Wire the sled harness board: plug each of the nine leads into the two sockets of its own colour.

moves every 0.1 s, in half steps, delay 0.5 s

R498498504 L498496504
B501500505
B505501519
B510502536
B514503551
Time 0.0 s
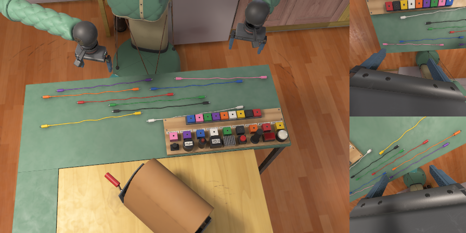C565 R424795444500600500402500519110e319760512 L580784462500600500402500519110e639752572

B517503559
B517503562
B516503560
R493494505 B513503549
B509502535
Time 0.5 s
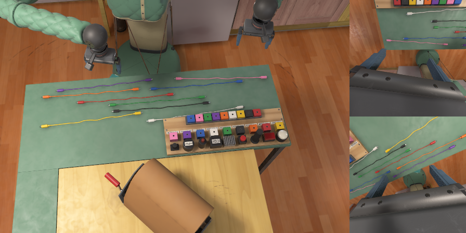C565 R438795440500600500401500511110e326760502 L592784469500600500401500511110e641752580

B504501517
hold
hold
hold
hold
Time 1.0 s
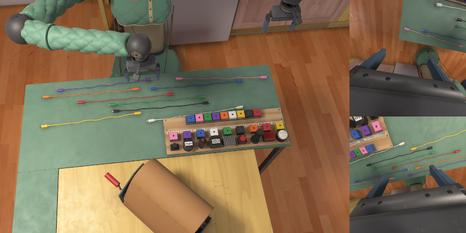C565 R476795431500600500400500491110e354760469 L621784491500600500400500491110e646753611

hold
hold
hold
hold
R497498502501502494460 L495504506497502499460
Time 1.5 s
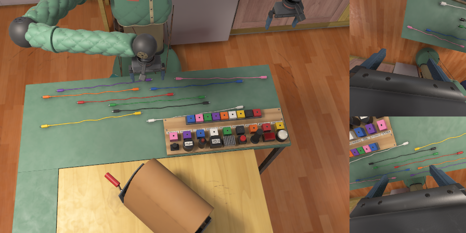C565 R479795431500600500401500489110e358760464 L622784493500600500401500489110e646752616

R499498503504504488460 L492512510496506501460
R499500506508506477460 L490526517492512503460
R499498506513508469460 L483538521490518502460
R498500504517512461460 L479544522488520504460e513554523
R499500506519516458463 L479544522490520502463e493498539
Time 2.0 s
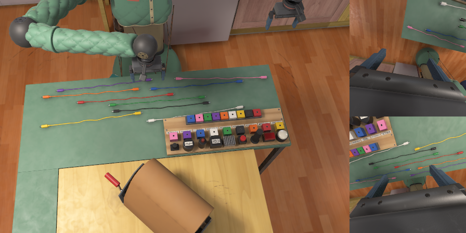C565 R479795431500600500401500489110e358760464 L623784493500600500401500489110e646752615

R495500506523520455500 L477542523491520501500e490488538
R492498506524520454500 L476540522492520503500
R497500502527522455500 L481540515496520505500
R499502503529524458500e454574515 L485536510498518504500
R499500503530526460500 L486532507499516503500
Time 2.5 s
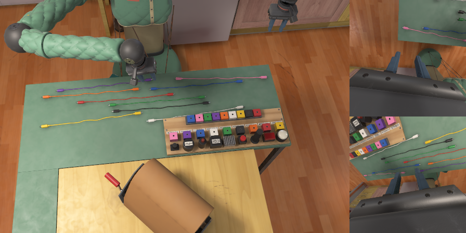C565 R480796431527596510404527499028e349770465 L619794497496600491400497503029e651767620

R495498503530528460500 L484526509501514504500
R491500501530530462500 L481520508501512504500
R490500500533530463500 L483516504502512503500
R490500500534530464500e459556528 L486516500504512502500
R492504498535532466500 L486514497504510502500e514528468
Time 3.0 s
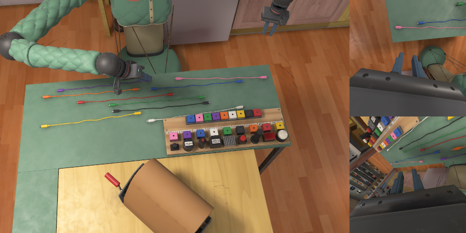C565 R479796432565573521425559529023e333789469 L614806501492599488402495521023e649766630

R492502498534532469500e469548529 L486510497503508501500
R489500498533532470500 L486506497503508501500e515520465
R485510496536534471500 L485510496504508499500
R487508492537536472500e471518528 L488508494504508499500
R487504492535536473500e472498527 L487502492503508501500
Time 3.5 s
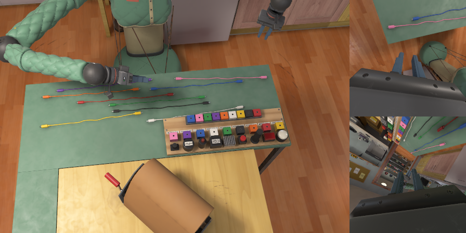C565 R477797432590540515460565565023e320805477 L610812501487599491406491532023e650770628

R488508496536534475500e473478524 L485502493503508501500
R486508497531532478500e475460520 L487502495503506498500
R488506496525526483500 L491500494e514552461
R491506497523522487500 L492500496502504499500e511542463
R491504497523522487500 L489498495
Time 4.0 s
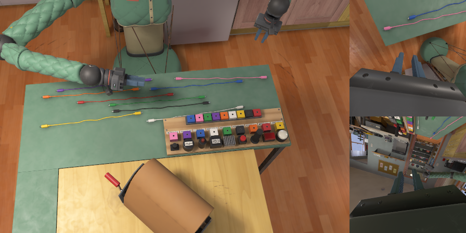C565 R475799430599513493500545589023e309814487 L607814499486599495409489539023e652775622

R488508496523524487500e504420502 L489502495501504497500
R487508495524526488500e507440500 L491500494501504497500
R484510494527528486500e509450499 L489500495501506497500
R481516494531534486500e515454494 L488502494501506497500
R481518494535538483500e519452489 L486502490499506496500
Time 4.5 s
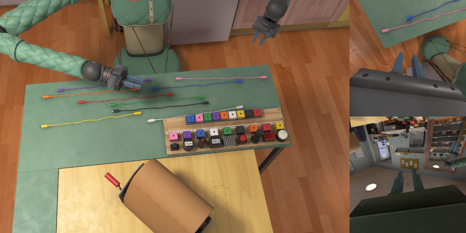C565 R472801428595501470530517594023e303801492 L605815497487599498410489543023e655783615

R478522493537542484500e527458483 L485502489499508496500
R478522493536542485500e528464481 L482502488499508496500e493578434
R477524494537542487500 L481502486498508494500e493554441
R476522497535542488500 L480502485498508494500e493540444
R473526497535546488500 L479504483497510492500e492530447
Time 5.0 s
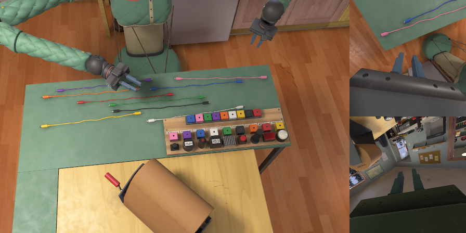C565 R469805426584500445554489583023e304784494 L602816494489599499412491547023e657801604

R476528497534546489500 L480506482499510491500e494516453
R476528497533546492500 L479508480499512491500e495508457
R476530500534546493500 L477510482499512491500e494510456
R476530500533546494500 L476510480499514491500e494510456
R474532501533548494500 L472512478499516491500e491514448
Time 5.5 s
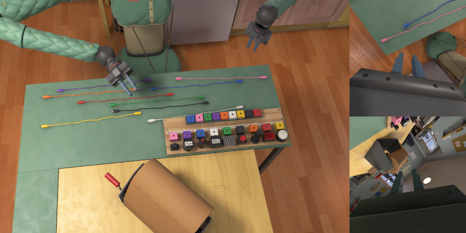C565 R463812424557513419577457547023e310774490 L598818489494600499416496554023e656817590

R474532501532548497500 L470516474499518491500e490514446
R473534504532548500500 L466520472499518488500e490506446
R473532507530548501500 L465520471501520487500e490494446
R471536508531550503500e564486466 L460522467503522486500e486488437
R471540508529550504500e563488468 L457528462506524484500e484484428
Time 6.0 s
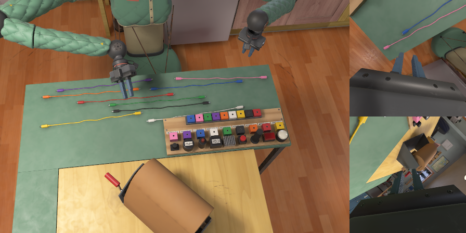C565 R456821423522537410583444497023e321768482 L592821484502600498423503563023e655818581

R473534507529548507500e559498469 L454530459506526481500e481476423
R472534509527546508500 L452530458508526480500e477468418
R475532510523540508500 L452530458509524482500e476466419
R478528510521536510500e551490479 L449530458511524480500e469456412
R480526509520534511500e560458485 L446530457513524476500e461448405
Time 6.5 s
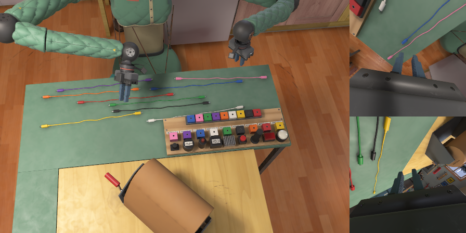C565 R449831424483562423570453447023e335765474 L583827475513599498436510577023e653817567

R481522511518532512500e560464485 L445530455512522475500e452440399
R479530512520532511500e556480486 L440536452515522473500e437434388
R480526509520530511500e551486486 L436534447517524469500e423422378
R481522508517528510500e549490486 L434532446519522467500e409418378
R484520509514524510500e550490487 L440528452516518470500e404426389
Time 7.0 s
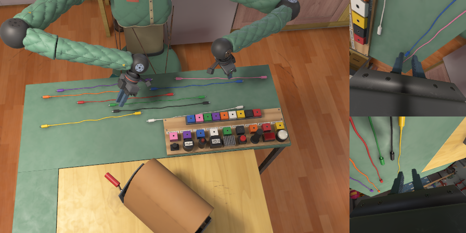C565 R443840426453574452546474415023e347765468 L571836463532595502458512590023e647808547

R488514508511518509500e542492490 L451520461513514474500e412440408
R493508507507514507500e529504490 L465514473510510479500e425458430
R495506506505510504500 L473510482507508485500e439470447
R495504503504506502500 L480506489504504492500e459480465
L487502495502502496500e469482476
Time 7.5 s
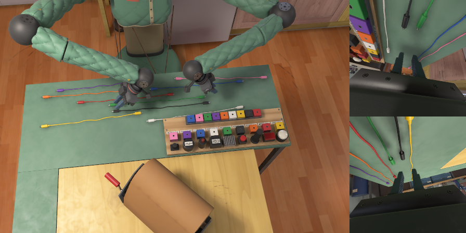C565 R438848428435573480522493403023e360756465 L555847448558581507480505598023e629788518

R497498502 L493500497501502497500e477480484
L497496499e486490490
Le489500491
hold
hold
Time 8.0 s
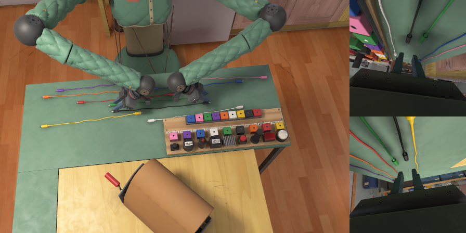C565 R437851429430571491512500401023e366755464 L547850442570571508488500599023e612775502

hold
hold
R498496504 L498496504
L498494504
hold
hold
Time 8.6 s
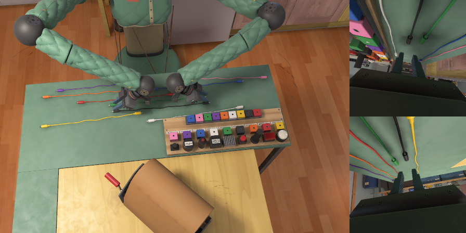C565 R436851429430571491512500401023e365755464 L547851442570571508489500599023e610771501

hold
R500508500500502500496 L497510499e484494487
R499522498 L499524498e474480484
R499540498 L499538496e464472479
R499550498 L501548497e467488477
R500544500500500500500 L499542498e478506479
R499526503 L501526502
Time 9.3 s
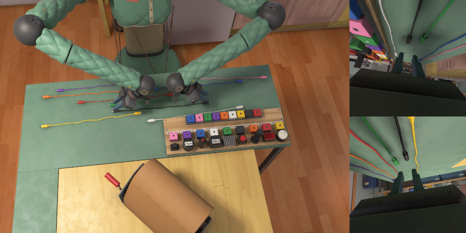C565 R436851429430571491512500401023e365755464 L547850442570571508489500599023e610771501

R501512504 L499512503
R499502503500500500500
hold
R497496502500500500481 L497496502500500500477
hold
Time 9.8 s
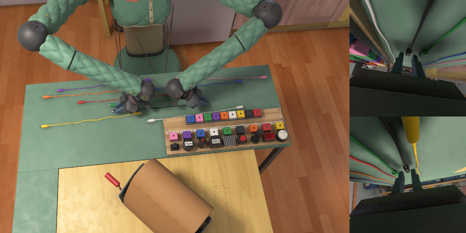C565 R437861428430571492511500401019e368760461 L547861441571570508489500599023e604766498

L498496501
hold
hold
hold
R500494500 L498492501
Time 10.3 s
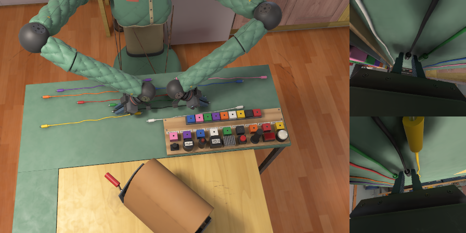C565 R437863429430571492511500401019e368762461 L547863441570571508489500599020e604767497

R501488502 L498488501
R508480502498502497500 L499478503498498501500
R518472502497504495500 L501470502495496503500
R534464501496508491500 L507462500491494508500
R550458499493510486500e522494497 L513460501489490512500
R568454499489512481500e527492496 L519454499485488517500
R581452497487514477500e533496494 L526452499482484520500
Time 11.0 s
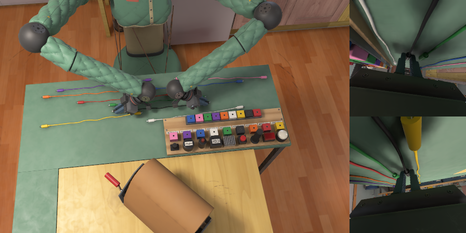C565 R437862429430571492511500401013e368761461 L547862441570571508489500599013e604766498

R599452495484520470500e540500492 L531450496477480523500
R612456493482522466500e544504489 L534456496477478526500
R624462492479524463500e551508486 L538460495473476531500
R626470493478524462500e556514486 L543468495471476532500
R632474491477526460500e559518486 L544472494470474533500
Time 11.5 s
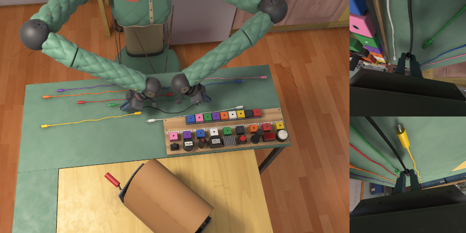C565 R448853428437577493504494400013e371758461 L550853440563577507482507598013e611764505

R634478490477526460500e563520486 L544478494470474533500
R633482488477526460500e566520486 L543480492470474533500
R633484488476526458500e569522487 L545482491470474533500
R636486489476528458500e572524489 L546484490468472534500
R637484488476528458500e579524491 L546484490468472534500
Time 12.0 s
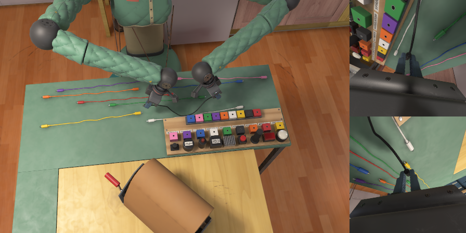C565 R479842426460591489479479405013e382756460 L560842439540591497458521588013e629766525

R635486487476526458500e583524494 L545484491470474533500
R635486487474526459500e585524497 L545482491470474533500
R633484485474526459500e590522501 L546480490468474532500
R630484483477524460500e593524504 L546482490468474532500
R624486475478524462500e596532504 L543488485471476532500
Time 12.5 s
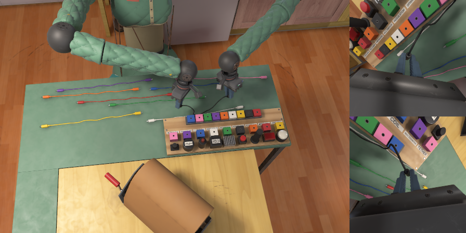C565 R516838423490596475447474419013e398758458 L573838436513596477431526567013e644776547

R615494469479522466500e597540506 L541494482473478528500
R599506463480518470500e591542508 L534504479477480523500
R585516458483516475500e586550508 L527514479480484521500
R566520459488512479500e575554506 L520520479486488515500
R551526462490510485500 L514522481488490511500
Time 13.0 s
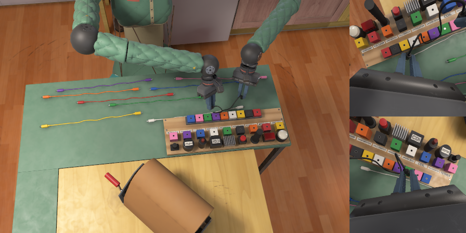C565 R552834418516588455422483440013e419761458 L586834433494587452410517541013e653787569

R534528464493506490500 L509526484493494507500
R521526471495502493500 L505524487496496505500
R508524477 L500522490
R503518486 L497516492
R498510494 L497508499
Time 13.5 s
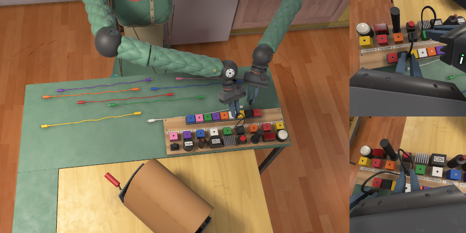C565 R578837409527575439410497456013e440769460 L595837427486574434403503524013e655793578

R497504499 L497504502
hold
hold
hold
hold
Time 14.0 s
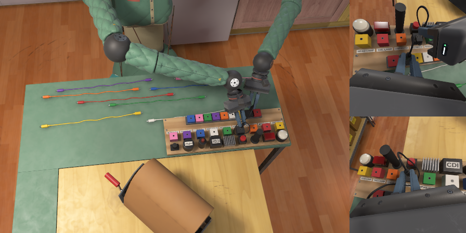C565 R584844401529571436409500459013e446777460 L597844423485571431402499520013e655795577

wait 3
R498502504 L497502499497500499500
R499508506e522516504 L497508499496500501500
R499510506 L496510501496500501500
R498508504 L497508502
R497510502500502500500 L498510501
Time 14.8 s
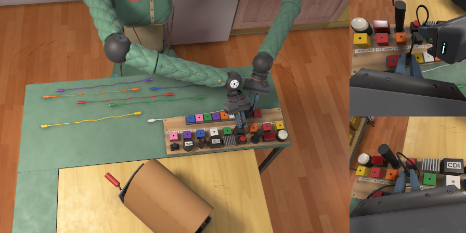C565 R584845401529571436409500459013e446778460 L597845423485571431402499520013e655795577

R498512501 L498512501
R498514501 L497514499
R500520500 L499520498
R500524500 L501522497
R502526499 L502524496
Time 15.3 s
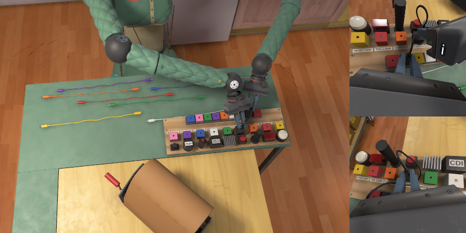C565 R585848401529571436409500459013e447778460 L597848423485569429402499520013e655796577

R501526497
hold
R500512500 L501512497
R498506501 L499506498e498490490
R498500501e509504503 L498500501e495492489
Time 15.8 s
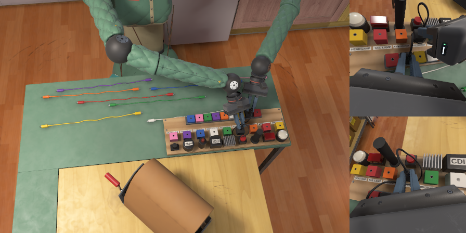C565 R585850401529570434409499459013e448780460 L597851423485568428402500520013e655797577

R498494504 L498494501
hold
L497494502
hold
hold
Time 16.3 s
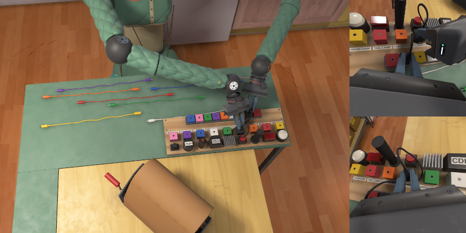C565 R585851401529570435409500459013e448782460 L597851423485568429402499521013e655796577

hold
R498494504500498500510 L497494502500500500510
hold
R498494504499500498500
hold
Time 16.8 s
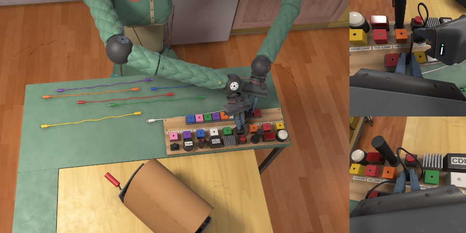C565 R585851401528571435409499459013e448780460 L597851423485569430402499520013e655796577

hold
L498498501
hold
hold
R497496502
hold
